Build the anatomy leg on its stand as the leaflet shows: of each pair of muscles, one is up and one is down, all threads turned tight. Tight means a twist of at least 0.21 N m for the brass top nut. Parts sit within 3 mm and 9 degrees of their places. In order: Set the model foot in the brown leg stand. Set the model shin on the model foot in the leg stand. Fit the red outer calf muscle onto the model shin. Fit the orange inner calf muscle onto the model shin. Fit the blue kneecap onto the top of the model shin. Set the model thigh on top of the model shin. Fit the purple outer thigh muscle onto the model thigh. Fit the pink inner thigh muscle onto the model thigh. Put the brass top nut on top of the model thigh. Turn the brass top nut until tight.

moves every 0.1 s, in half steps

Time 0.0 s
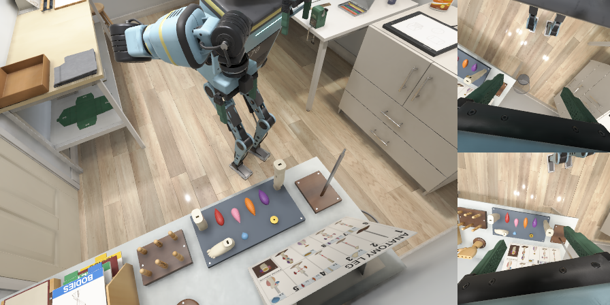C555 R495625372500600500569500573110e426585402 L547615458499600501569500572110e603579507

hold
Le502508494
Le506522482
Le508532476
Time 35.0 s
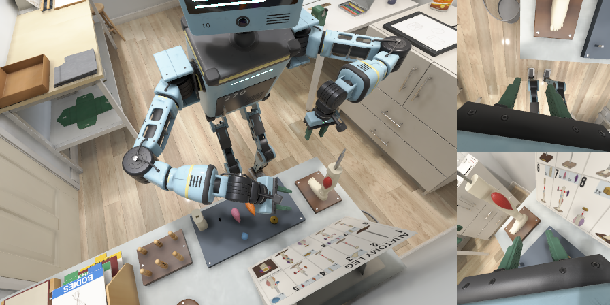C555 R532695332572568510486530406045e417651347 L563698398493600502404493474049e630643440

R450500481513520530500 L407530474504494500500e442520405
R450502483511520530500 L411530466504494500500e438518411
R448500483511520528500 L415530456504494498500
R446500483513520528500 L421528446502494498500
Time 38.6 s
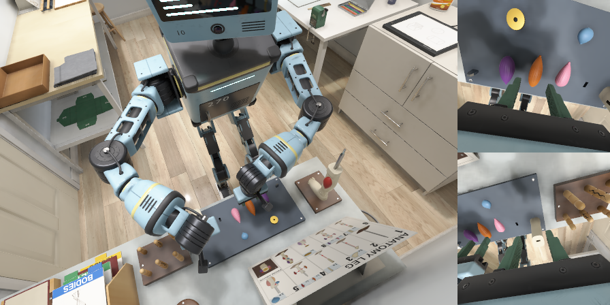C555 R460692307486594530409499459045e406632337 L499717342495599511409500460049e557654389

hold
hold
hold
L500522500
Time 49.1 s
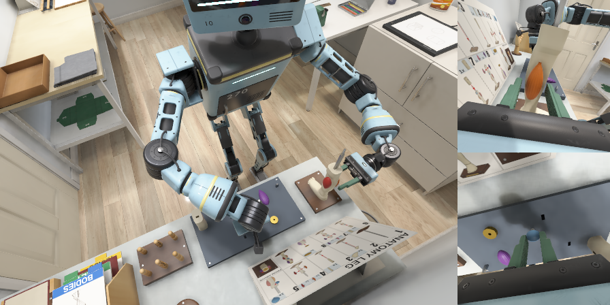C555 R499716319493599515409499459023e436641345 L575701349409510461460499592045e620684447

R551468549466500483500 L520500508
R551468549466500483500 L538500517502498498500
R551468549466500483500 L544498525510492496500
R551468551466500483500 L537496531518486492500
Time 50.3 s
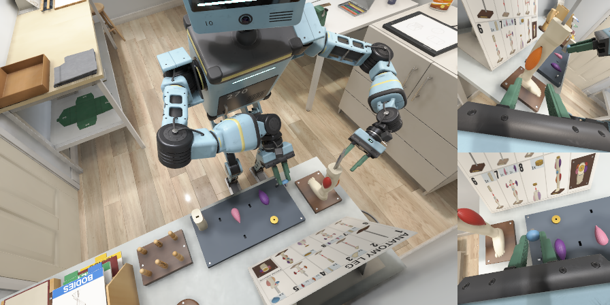C555 R530695350526579444409500458023e453628346 L587698364428544446432474569045e637664470

R561470535464500485500e592496520 L511492530528478489500
R563470531464500485500e595494528 L513492530528478489500
R565470529464500483500e595486536 L513494530530478489500
R567472527466500483500e601472550 L511494530530480491500
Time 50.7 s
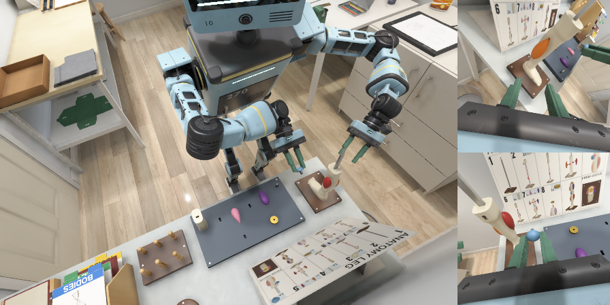C555 R546688358535555424409500458023e474627352 L590697372444564447418467547045e639654475

R568472525466500485500e603462562 L511492530528480491500
R564474525466500487500e591474564 L511494530526480491500e502486504
R540480517478500492500e553488539 L508492518516486492500e502484502
R512496506
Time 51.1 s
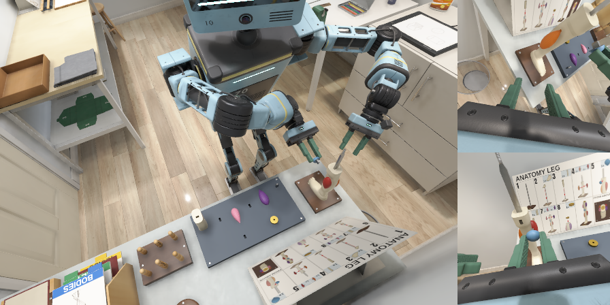C555 R558683363539533414409499458023e491622364 L592696378455576453411466530045e640650476

hold
hold
hold
hold
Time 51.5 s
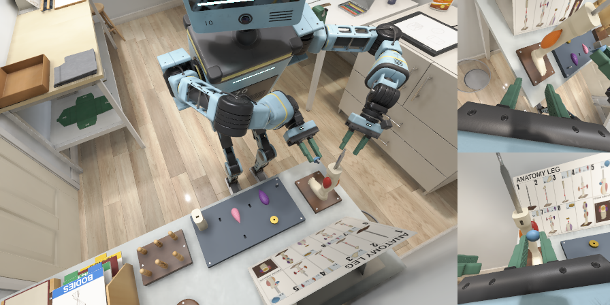C555 R558683363539533414409499458023e491622364 L592695377456576453411466529045e640649476

R514498494
R526496491
R530494491
R526496491
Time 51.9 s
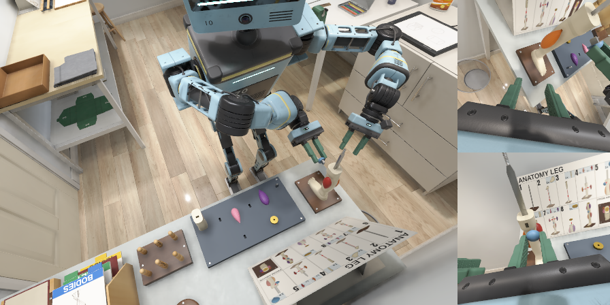C555 R562682361539533414409499459023e493622364 L592695377456576453411466530045e640649476

R518498490
R512498490
R510498490
R508500488
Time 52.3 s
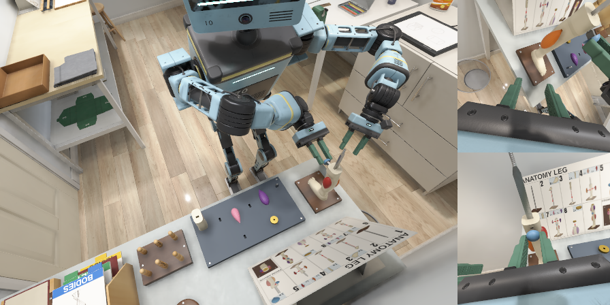C555 R566682359539533414409499458023e493622365 L592695377456576453411466530045e640649476

R506500486
R504500484
R504500488
R504500492
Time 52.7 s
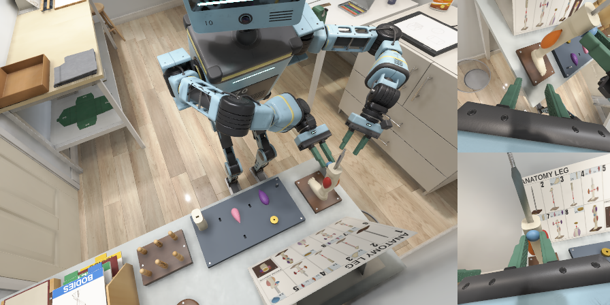C555 R567682356539533414409499458023e492623364 L592695377456576453411466530045e640649476

hold
hold
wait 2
R500500500500500500518
hold
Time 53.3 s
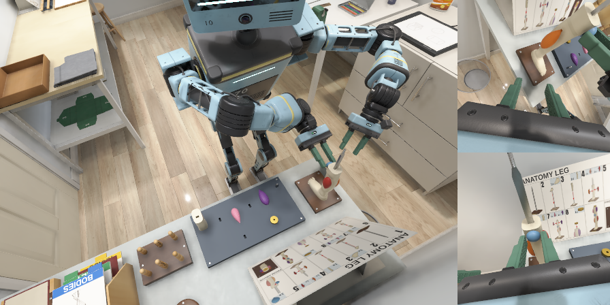C555 R567682356539533414409499458027e492623364 L592695377456576453411466530045e640649476

hold
hold
R498500504500500500515 L502500502502498500500
R483500528e504492504 L506496514512492496500e500502500
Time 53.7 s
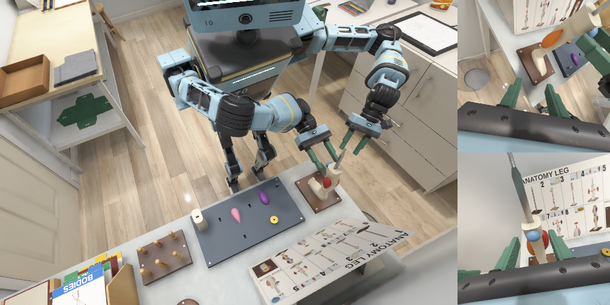C555 R567682357539533414409499458056e492623364 L592695378456577454410466528045e640649476

R463500547502500500500e500490502 L509494528524484490500e502484498
R434500521508500502500e466484479 L509492534528480489500e502484496
R410500476514500506500e425476454 L511488532528478489500e502482494
R401504452518500508500e399474446 L509492532530478489500e502482490
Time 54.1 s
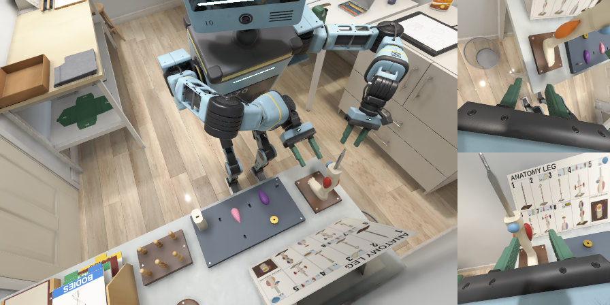C555 R551682358539541417409500458056e485619360 L595693385469589465405470507045e640646476

R399504448520500508500e389474452 L511490532528478489500
R399502450518502508500e381474458 L511492536528478489500
R401500452518502508500e379476470 L511490536528480489500
R401504452518500508500e372478479 L509490534530480489500
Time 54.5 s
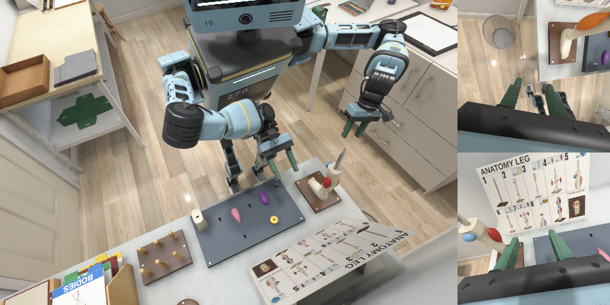C555 R529682347535554424409500458056e460614351 L597691393482596481403479486045e640643473

R399504452518500508500e364480489 L509490534530480489500
R397506456518500508500e366490501 L511488536528478489500
R399510460518500508500 L509488536528478489500
R395516466518500508500e354530515 L509488536530480489500
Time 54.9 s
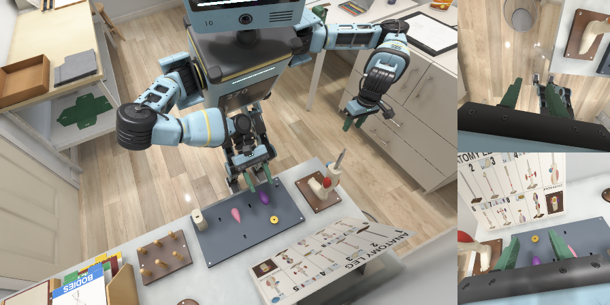C555 R507684338532566432409500458056e430611350 L599689401492600500406492467045e640641469

R393522472518502508500e352550523 L509488532528480489500
R392528478518502508500e361556537 L506492520518488494500
R392530482518500508500e369562551 L502498508506496498500
R394530484518500508500e381560562
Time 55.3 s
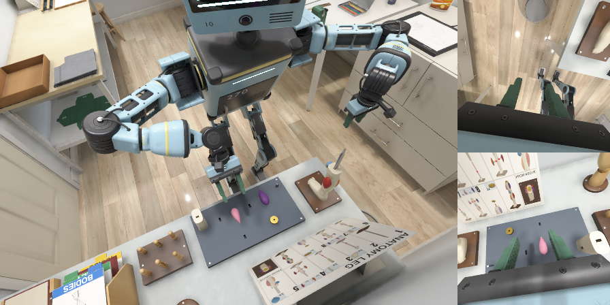C555 R484690334527576441409500458056e399623358 L601687404495599510408500460045e640640466

R392532484518500508500e393558572
R392536484518500508500
R392532484518502508500
R394530486518502508500
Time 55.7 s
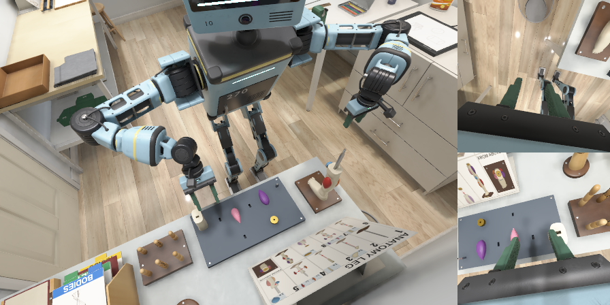C555 R461697330522585452409500459056e377634375 L600687404495599510408500460045e640639466

R400530488518500508500
R438518493
R478506498
R500500498500500502500
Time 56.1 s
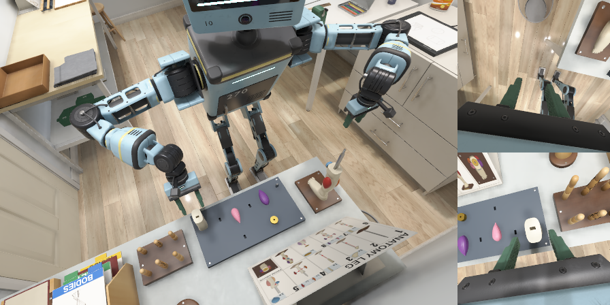C555 R450700329520588457409500459056e370639385 L600687404495599510408500460045e640639466

hold
R502504498
R504526492
R508548484
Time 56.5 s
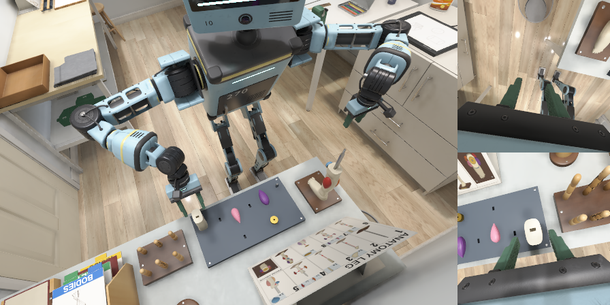C555 R451704327519588457409500459056e371639383 L600687404495599510408500460045e640639466

R508552482
R506542486
R504528492
R502516494500500500460
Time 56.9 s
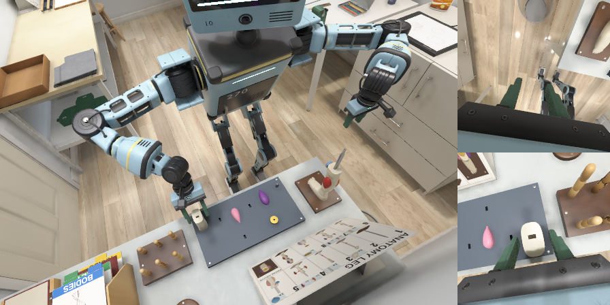C555 R452712325519588457409500459055e374639379 L600687404495599510408500460045e640639466

R500508496500500500460
R500504498500500500460
R500502500500500500465
hold
hold
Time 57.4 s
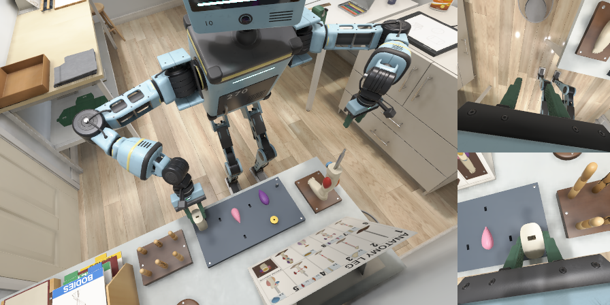C555 R452713324519588457409500459034e374639378 L600687404495599510408500460045e640639466

R500480500
R502458502
R508442502
R518438502
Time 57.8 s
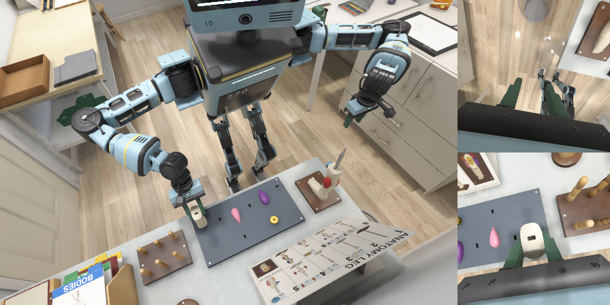C555 R453703325519588457409500459034e373638379 L600687404495599510408500460045e640639466

R544438507
R570440513
R584440514
R586442516
